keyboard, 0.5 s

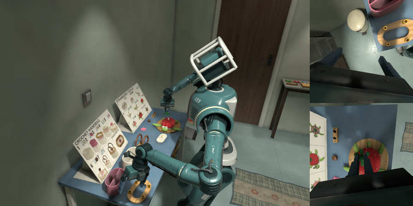R 117 869 1611, 3 93 36, 100 0 -9, 14. L -97 814 742, -29 95 -10, 76 30 58, 110. Base. Camera 1003, 1 45 90, 100 -2 0

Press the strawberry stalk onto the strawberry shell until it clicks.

R> d10 f11 s31 i1 e6 x14
